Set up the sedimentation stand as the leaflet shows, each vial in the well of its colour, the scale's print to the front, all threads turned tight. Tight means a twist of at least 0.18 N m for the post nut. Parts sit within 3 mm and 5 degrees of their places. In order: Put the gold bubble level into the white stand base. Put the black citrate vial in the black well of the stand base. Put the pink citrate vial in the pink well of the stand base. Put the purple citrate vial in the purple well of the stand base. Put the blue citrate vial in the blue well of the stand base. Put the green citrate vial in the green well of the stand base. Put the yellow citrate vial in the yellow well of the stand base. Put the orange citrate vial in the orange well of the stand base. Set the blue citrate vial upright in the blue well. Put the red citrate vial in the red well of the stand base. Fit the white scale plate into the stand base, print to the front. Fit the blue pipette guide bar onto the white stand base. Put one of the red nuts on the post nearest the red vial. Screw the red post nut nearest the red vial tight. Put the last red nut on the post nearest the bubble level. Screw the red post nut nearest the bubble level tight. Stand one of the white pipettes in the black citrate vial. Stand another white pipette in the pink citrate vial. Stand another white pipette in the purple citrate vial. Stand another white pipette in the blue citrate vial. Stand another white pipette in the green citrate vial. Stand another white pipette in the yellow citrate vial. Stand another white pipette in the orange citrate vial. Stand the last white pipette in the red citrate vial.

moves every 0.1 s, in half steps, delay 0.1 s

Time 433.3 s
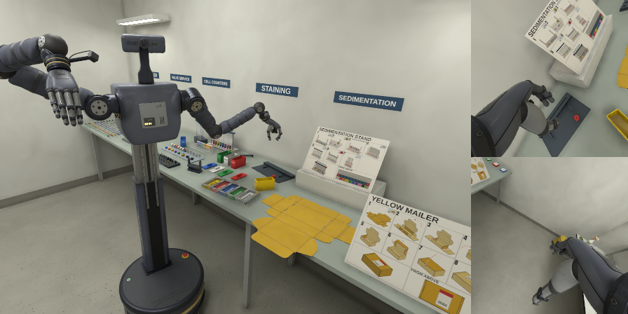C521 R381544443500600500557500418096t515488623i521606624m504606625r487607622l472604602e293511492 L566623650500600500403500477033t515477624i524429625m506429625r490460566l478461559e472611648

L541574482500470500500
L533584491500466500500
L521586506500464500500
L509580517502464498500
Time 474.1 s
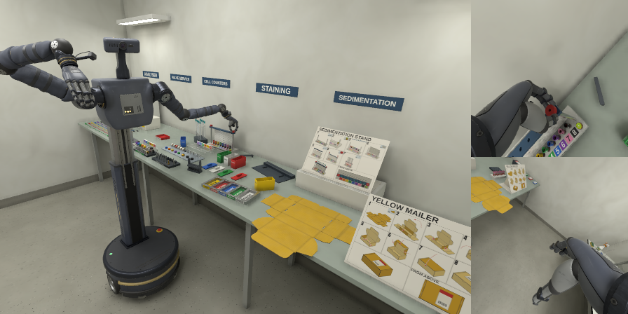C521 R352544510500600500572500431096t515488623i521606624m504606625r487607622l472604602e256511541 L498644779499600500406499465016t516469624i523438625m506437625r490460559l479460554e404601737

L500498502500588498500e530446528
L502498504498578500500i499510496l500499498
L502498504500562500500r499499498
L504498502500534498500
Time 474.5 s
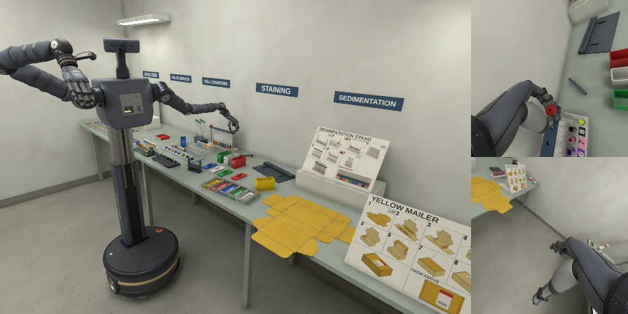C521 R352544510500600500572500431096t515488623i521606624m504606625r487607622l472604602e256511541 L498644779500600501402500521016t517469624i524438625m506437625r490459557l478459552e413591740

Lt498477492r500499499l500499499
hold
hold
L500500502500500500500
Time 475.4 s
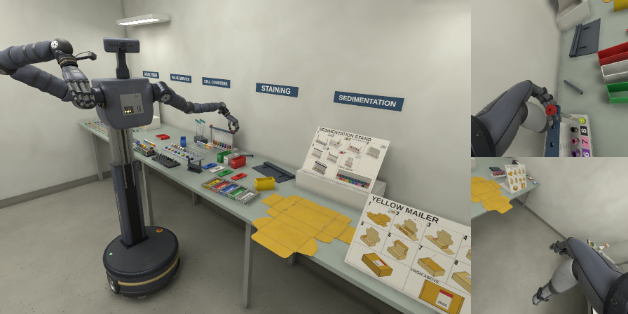C521 R352544510500600500572500431096t515488623i521606624m504606625r487607622l472604602e256511541 L498644779500600501403500526016t517468624i524438625m506437625r490458556l478458551e414591740

L504498502500476500500t500501500i500499500m500499500r500501500
L504498502500458500500t500502500i500498500m500498500r500501500
L502500500498438500500t500502500i500496500m500497500
L500500498498424500500t500502500i500496500m500496500
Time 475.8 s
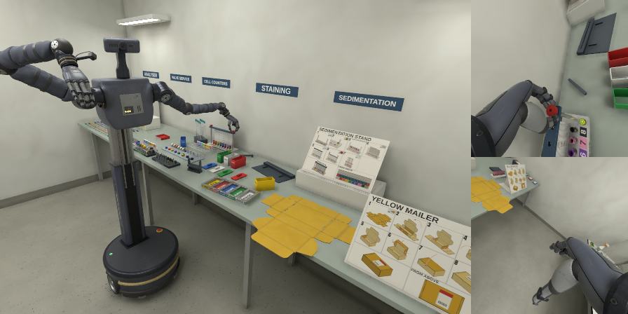C521 R352544510500600500572500431096t515488623i521606624m504606625r487607622l472604602e256511541 L498644779500600500400500503022t516472624i524436625m506435625r490458556l478458551e407595740

L500500498500416500500t500502500e474540482
L502500498500412500500
L502502498500406500500i500499500r500502502l500501501
L502502500500398500500t499501500r500501506l501502505
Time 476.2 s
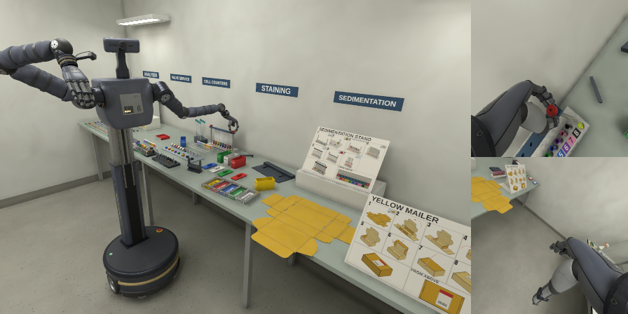C521 R352544510500600500572500431096t515488623i521606624m504606625r487607622l472604602e256511541 L498643779500600500417500444027t516474624i524433625m506432625r490458556l478458551e404602736

L502502500500392500500r500501505l500502504
L502500500500390502500t499501500i499499500l501502506
L500500500498390502500r500500502
L500500500498390502500r500500502l501500504
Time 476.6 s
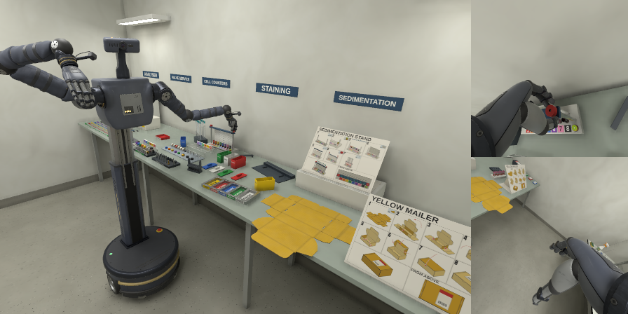C521 R352544510500600500572500431096t515488623i521606624m504606625r487607622l472604602e256511541 L499644779500600500481500402028t515475624i524432625m506431625r490460562l479461557e419603728

L500500500500406502500r500500502l500500502
L498498500500434502500r500500502
L496498500500464502500r500500502
Lr500500502
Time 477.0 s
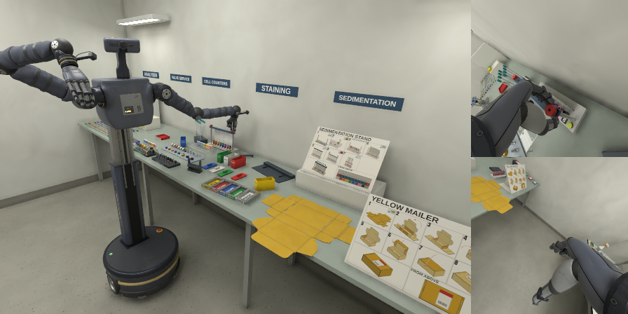C521 R352544510500600500572500431096t515488623i521606624m504606625r487607622l472604602e256511541 L499644779500600500539500408029t515475624i523431625m506432625r490460564l479461559e434595723

hold
L500500498498500500500
hold
L502500500500500500500
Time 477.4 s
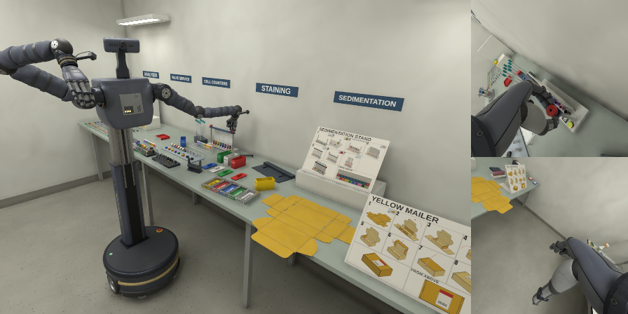C521 R352544510500600500572500431096t515488623i521606624m504606625r487607622l472604602e256511541 L498644779500600500542500409029t515475624i523431625m506432625r490460566l479461560e435595723

L500500500t500495500i500503500m500505500
L498500500500504500500
L498500500500512500500i500504500m500505500
L500500500500522500500t500501500i500504500m500504500
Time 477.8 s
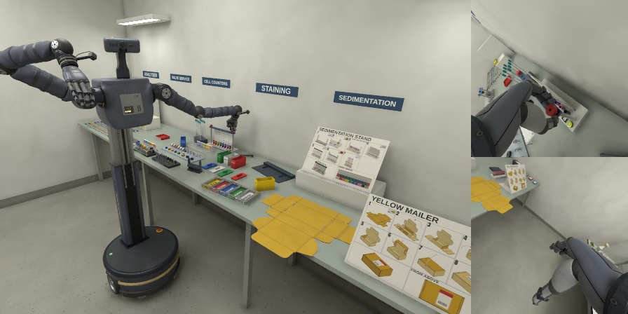C521 R352544510500600500572500431096t515488623i521606624m504606625r487607622l472604602e256511541 L499644779500600500540500408022t516472624i523434625m506435625r490460566l479461560e434596723

L500500500500540500500m501500500
L500500500500560500500t499499499i500499500m500501499
L500500500500578500500t500489498i500503499m500505498r500500499l500500499e420532533
L500500500500592500500t501480494i499508497m499510496r500500497l501500497
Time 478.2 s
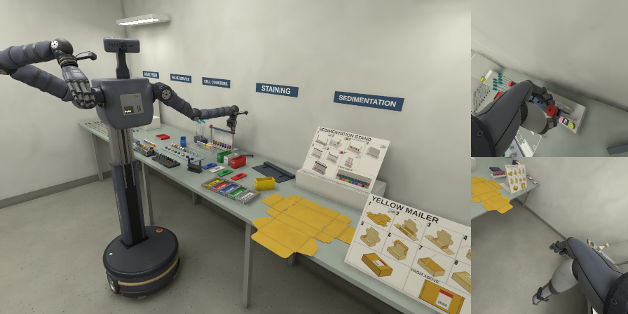C521 R352544510500600500572500431096t515488623i521606624m504606625r487607622l472604602e256511541 L498644779499600500506500400021t515472624i523435625m506436625r490460566l479461560e421602728

L500500500500602498500t501482495
L500500500500604498500r500500497l501499497
L502498500500602500500t501484495r500500497l501499497
L502498500500600500500t501482494i499508498m501510496r500500497
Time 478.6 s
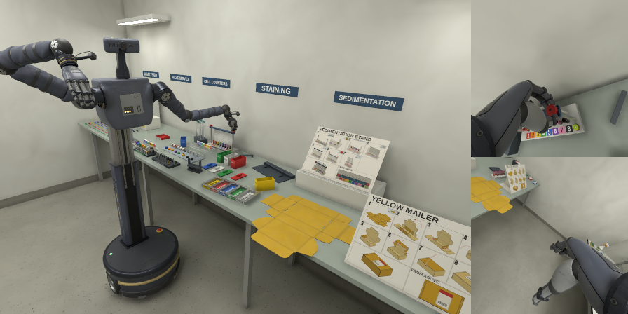C521 R352544510500600500572500431096t515488623i521606624m504606625r487607622l472604602e256511541 L498644779500600500436500423017t516469624i524437625m505438625r490460562l479461556e406603734

L502500500500596498500t501478492i499510497m500512495r500500497l500500498
L502498500500590498500t501476491m500512495r500500497l500500498
L502498500500588500500l500500498e522452524
L502498500500580500500r500499498l500499498
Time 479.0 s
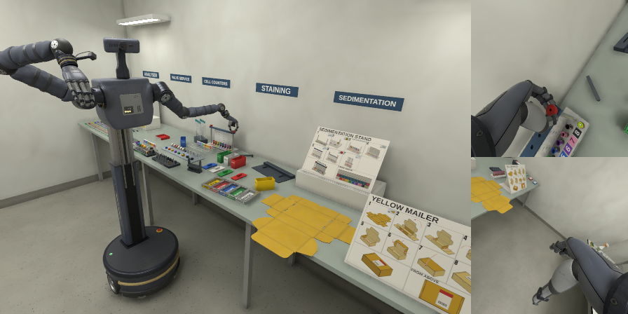C521 R352544510500600500572500431096t515488623i521606624m504606625r487607622l472604602e256511541 L498644779500600500402500481016t516469624i524438624m506438625r490460559l479460553e406596740

L502498498500568498500
L504498498498542498500
Lr499499499l500499499
hold
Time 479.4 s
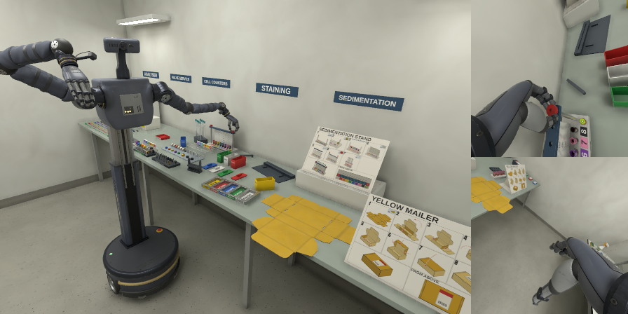C521 R352544510500600500572500431096t515488623i521606624m504606625r487607622l472604602e256511541 L498644779501600500402501521016t517469624i524438625m506439625r491459557l479459551e413591740

hold
L502498498500498502500t499486496i499505499m500506498
L502498498500492502500t500499500i500501500m500501500
L502498498500478500500t500501500i500499500m500499500
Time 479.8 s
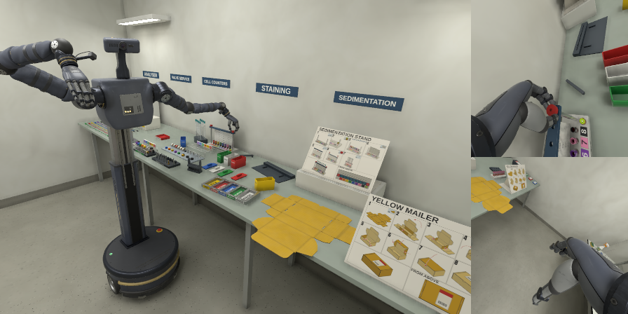C521 R352544510500600500572500431096t515488623i521606624m504606625r487607622l472604602e256511541 L498644779500600500402500519018t517470624i525437625m506438626r490459556l478458551e412591740

L502500498500460500500t500502500i500497500m500498500e462514505
L500502498500442502500t500502500i500496500m500496500
L498502498500428502500m500496500
L500502496500418500500t501502499i500499499e477540484
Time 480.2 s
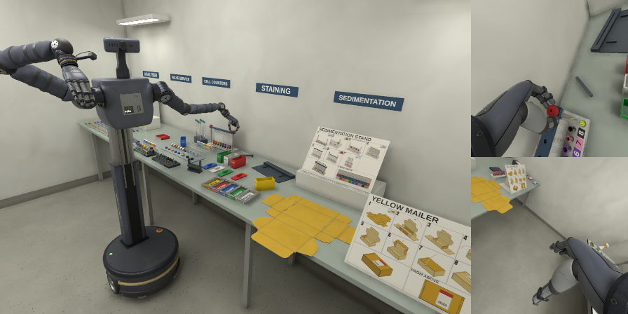C521 R352544510500600500572500431096t515488623i521606624m504606625r487607622l472604602e256511541 L498644779499600501402499479025t516474625i525433625m506434625r490459556l478458551e404594741

L502500498500412498500i499500500m500497500r500500502l500501501
L502500500498406500500t499501500i499499501r501502503l501502503
L500500500498400500500r500501505l501502505
L502500500500396500500i500499500l500501503
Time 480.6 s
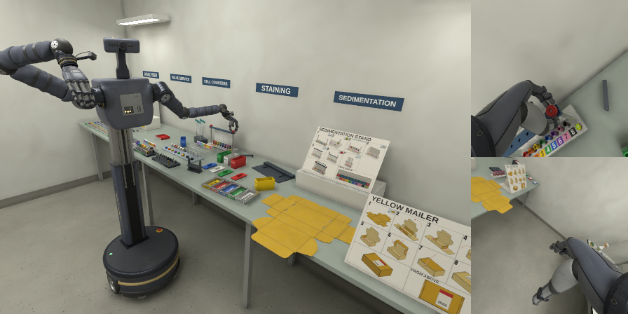C521 R352544510500600500572500431096t515488623i521606624m504606625r487607622l472604602e256511541 L499644779500600500430500429028t516475624i524432625m506432625r490460559l479460553e404600738

L500500500500394502500t499500500i500499500r500500503
L500500500500392502500r500500502l500500503
L500500498500392502500r500500502
L500500498500408502500r500500502
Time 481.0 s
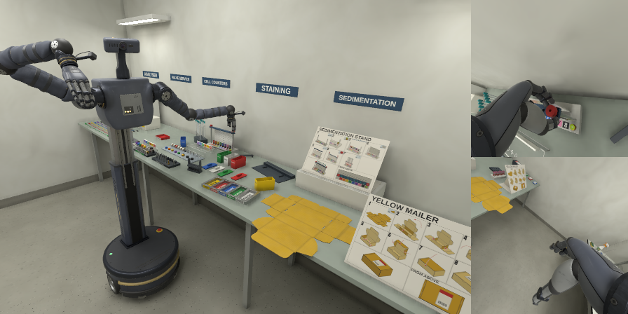C521 R352544510500600500572500431096t515488623i521606624m504606625r487607622l472604602e256511541 L499644779501600500510500401029t515475624i524431625m506432625r490460563l478461557e424600728

L498500500500436502500r500500502l500500502
L496500500498464502500r500500502
hold
hold
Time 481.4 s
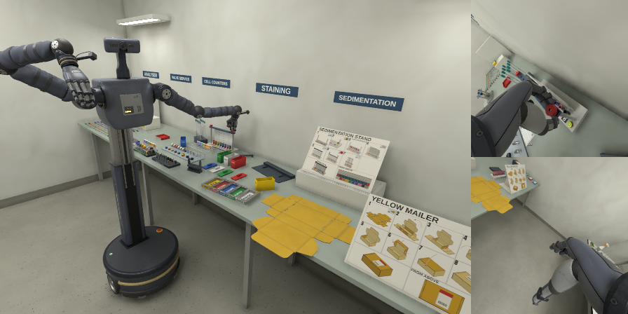C521 R352544510500600500572500431096t515488623i521606624m504606625r487607622l472604602e256511541 L499644779500600500541500409029t515475624i524431625m506432625r490460566l478461559e434594724

L498500500500500500500l501500500
hold
hold
L500500500500504500500t500495500i500505500m501505500
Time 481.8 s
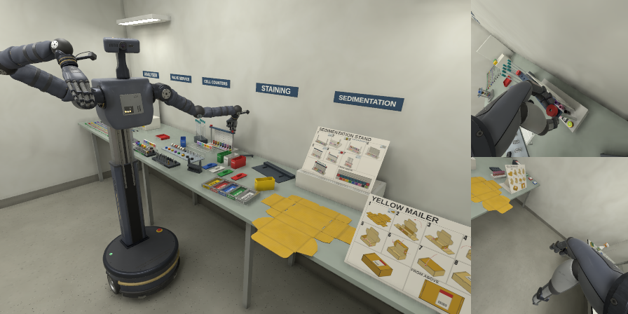C521 R352544510500600500572500431096t515488623i521606624m504606625r487607622l472604602e256511541 L499644779500600500541500409029t515475624i524431625m506432625r490460566l479461559e434595724

L500500500500508500500
L500500500500518500500t500495500i500506500m500505500
L500500500500530500500t500496500i500504500m500501500
L500500500500548500500t500492498i499504499m500505498
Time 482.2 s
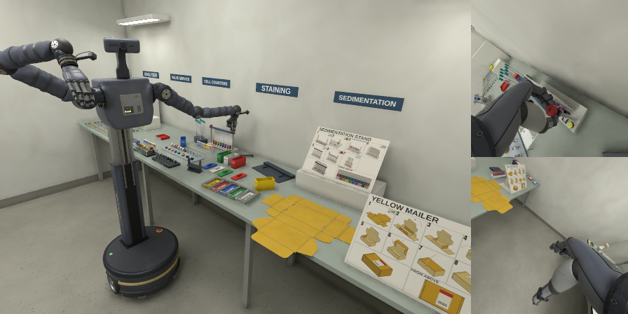C521 R352544510500600500572500431096t515488623i521606624m504606625r487607622l472604602e256511541 L499644779500600500528500404020t516471625i524437626m506436626r490460566l479461559e430597726

L500500498500568500500t501483494i499507497m500509496r500500497l500500497
L500500500500586500500t501483494i499508497e415524535
L498500500500598500500t500483494i499509497m499510496r500500497
L498498500500604498500t500483495r500500497l501499498
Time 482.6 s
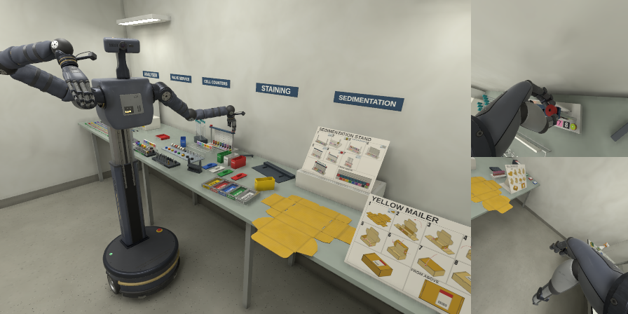C521 R352544510500600500572500431096t515488623i521606624m504606625r487607622l472604602e256511541 L499644779499600500469500405017t516469624i524438625m507437625r490460563l479461557e413602732

L500498500500604498500t500481494i498510497m499511496l501499498
L500498500500598500500t501478492i498511496m500512495r500500497l501499498
L500498500500594500500t501476491i498512496m500513495r500500497l500500498
L500498502498590498500l500500498
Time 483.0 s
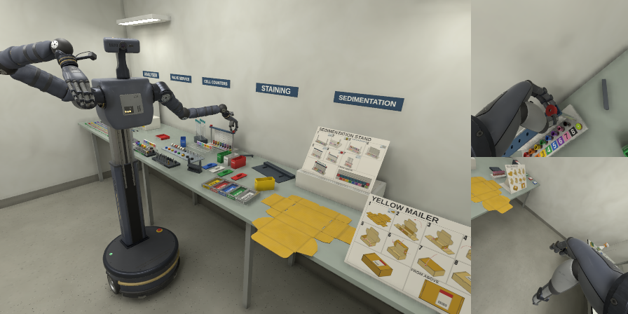C521 R352544510500600500572500431096t515488623i521606624m504606625r487607622l472604602e256511541 L498644779499600501413499451017t516469624i524439625m507437625r490460559l479460554e403600738

L500498502498586498500r500499498l500500498
L502498500500582498500l500499498e531462513
L502498500500574498500
L502498500498560500500t500475491r499499499
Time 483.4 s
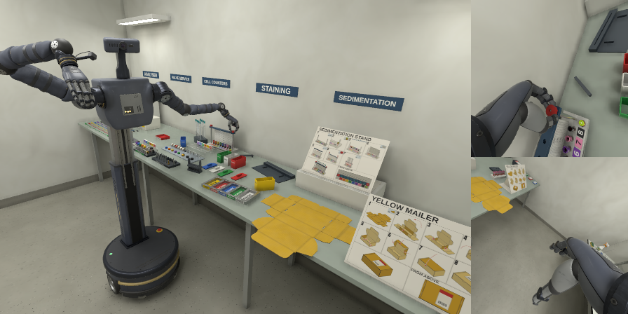C521 R352544510500600500572500431096t515488623i521606624m504606625r487607622l472604602e256511541 L498644779500600501400500508017t517469624i524439625m507438625r490459557l479459551e408592741

L502498500498532500500
hold
Lt500476491i498510497m499512495r500499499
hold
Lt499484495i499507498m499508497
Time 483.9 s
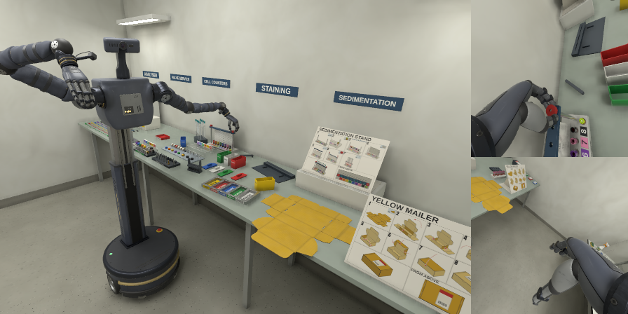C521 R352544510500600500572500431096t515488623i521606624m504606625r487607622l472604602e256511541 L498644779500600500403500522017t516469624i524438625m506437625r490458556l478459551e412590741

L502498500500496500500t500496499i500502499m500502499
L502498500500488500500t500501500i500499500m500499500r500501500
L502498500498474500500t500502500i500498500m500498500
L502500500498458500500t500503500i500496500m500497500
L500500500500438502500t500503500i500495500m500495500r500500501l500500501
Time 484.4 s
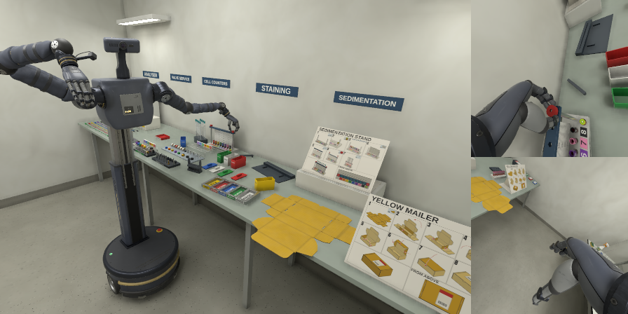C521 R352544510500600500572500431096t515488623i521606624m504606625r487607622l472604602e256511541 L499644779500600500400500509022t516473625i524437625m506436626r490459556l478459551e408593741

L500502498500424502500t499503500r500501502l500500503
L500500498500416500500t499502500r500500505l500501503e479536484
L500500498498412498500t499500500i499499500r500501504l501502505
L502500498498406498500
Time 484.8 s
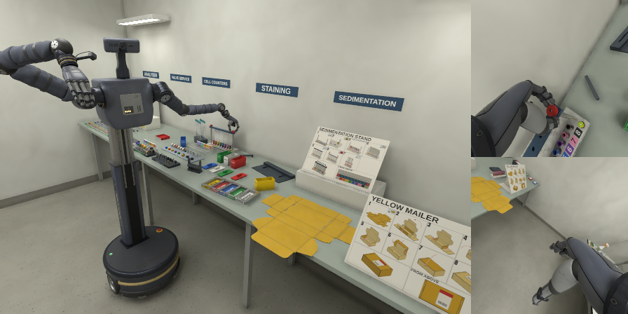C521 R352544510500600500572500431096t515488623i521606624m504606625r487607622l472604602e256511541 L498644779500600500411500455029t516476625i524432625m506431626r490459560l478460554e403599739

L502502500500400500500i500499500r500500502l500500503
L502500500500394502500r500500502l500500502
L502500500500392502500r500500502l500500502
L500500500500394502500r500500502
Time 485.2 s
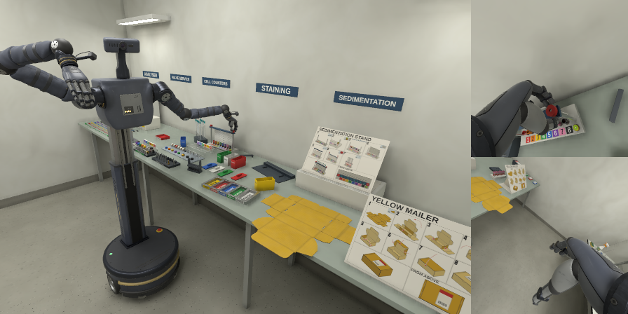C521 R352544510500600500572500431096t515488623i521606624m504606625r487607622l472604602e256511541 L499644779500600500465500406029t515475625i524431625m506431626r490460563l478461558e414602732

L500500500500394502500r500500502
L498500500500414502500r500500502
L498500500500442502500
L496500500498468502500
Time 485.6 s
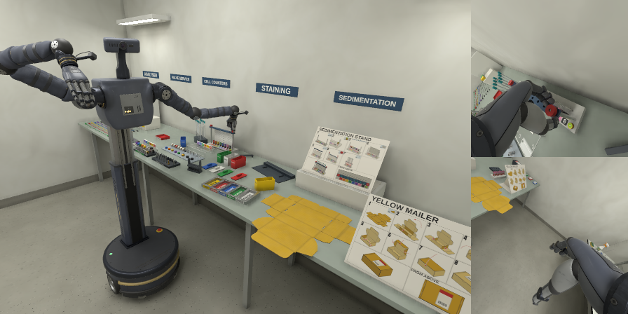C521 R352544510500600500572500431096t515488623i521606624m504606625r487607622l472604602e256511541 L499644779500600501531500405029t515475625i524431625m506431625r490460566l478461559e432596725

hold
hold
hold
L500500500500504500500t500498500i500502500m500502500
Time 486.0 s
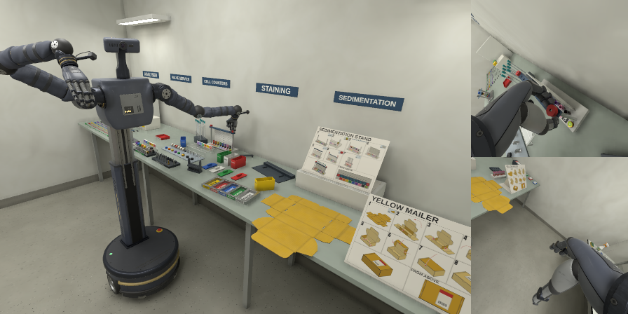C521 R352544510500600500572500431096t515488623i521606624m504606625r487607622l472604602e256511541 L498644779500600500540500408029t515475625i524431625m506431626r490460566l478461559e434595724

L500500500500508500500t500494500i500505500m500506500
L498500500500518500500
L498500500500530500500t500495500i500505500m500506500
L498500500500548500500t500496499i499502500m500502499
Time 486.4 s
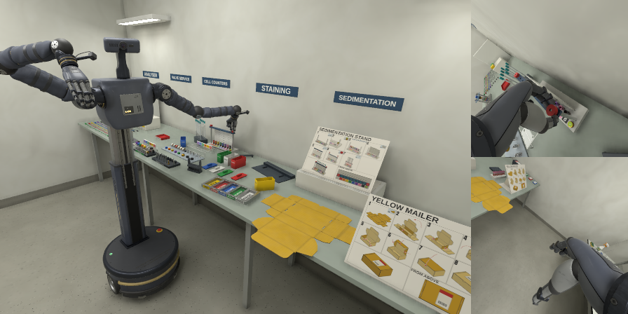C521 R352544510500600500572500431096t515488623i521606624m504606625r487607622l472604602e256511541 L498644779500600500531500405021t515471625i524435625m506436626r490460566l478461559e429597726

L500500500500568500500t500490497i499505499m500504498r500500498l501500499e428526530
L500500500500586498500t501483494i499508497m499507496r500500497l501500497
L500500500500598498500t501482494i499509497r500500497
L500498500500604500500t501482494m500508497r500500497l501500497
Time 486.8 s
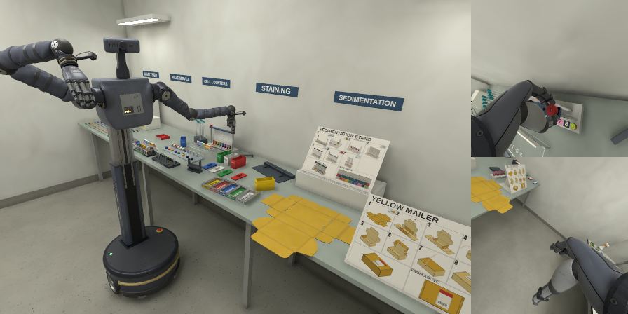C521 R352544510500600500572500431096t515488623i521606624m504606625r487607622l472604602e256511541 L498644779500600500477500403018t516469624i524436625m506438625r490460564l479461557e413603732

L500498500500604500500t501480493i498510497m500508497r500500497e437488533
L500498500500598498500t501478492i498512496m500510496r500500497l500500498
L500498500500594498500t501477492r500500497l500500498
L502498500500590500500l500500498
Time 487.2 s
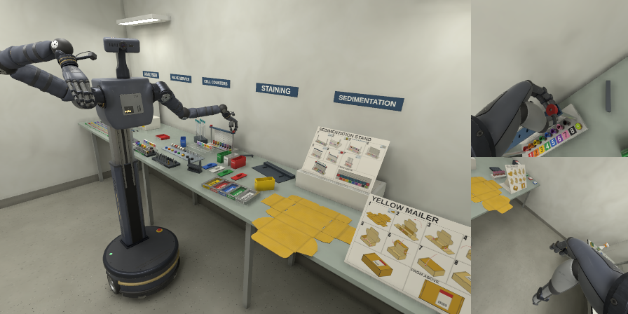C521 R352544510500600500572500431096t515488623i521606624m504606625r487607622l472604602e256511541 L498644779500600500417500444017t516469624i524436625m506438625r490460560l479460554e402599739

L502498500500586500500r500499498l500499498
L502498500498582500500t500478492m500509496
L502498498498574498500t498485495i498509497m500506498r499499498l500499499
L502498498500560498500l500499499
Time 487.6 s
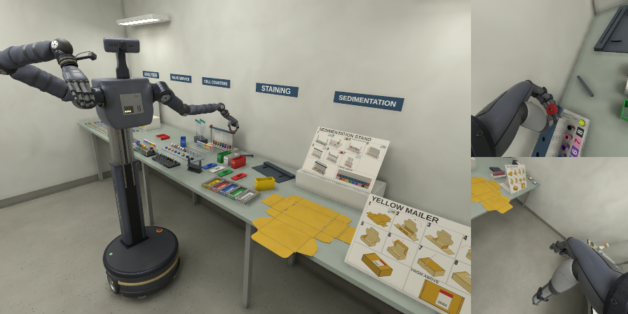C521 R352544510500600500572500431096t515488623i521606624m504606625r487607622l472604602e256511541 L498644779499600500400499502016t518468624i524436625m506438625r491459558l479460552e409592741

L502496498500534498500t497483494m500506497r500499499
L500496496500512500500t497480493i499511497m500507497r500498499l500499499
Lt497477491i499512496m500508496
Li498512496
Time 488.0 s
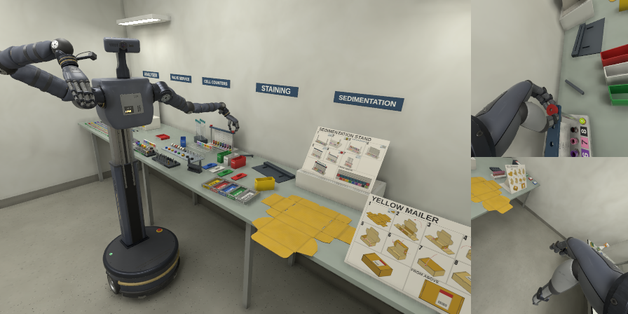C521 R352544510500600500572500431096t515488623i521606624m504606625r487607622l472604602e256511541 L498644779500600500403500523016t518469624i524437625m505439625r490458556l478458551e413590740

Lt498485495i498508498m501506498
L502498498500498500500t500497499i499502499m500501499
L502498498500490500500t500501500i500499500m500499500r500501500
L500498498500478500500t500502500i500497500m500497500
